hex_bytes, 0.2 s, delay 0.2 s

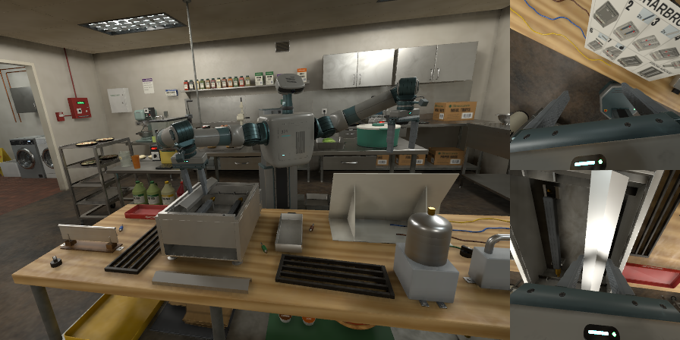R -253 346 954, 5 97 23, -98 1 20, 54. L 636 242 1090, 0 100 0, -92 1 -40, 128. Base. Camera 553, -2 27 96, 100 6 0

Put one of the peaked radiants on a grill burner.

82B7FE8BA800800800A8F800800800800800800000800800800
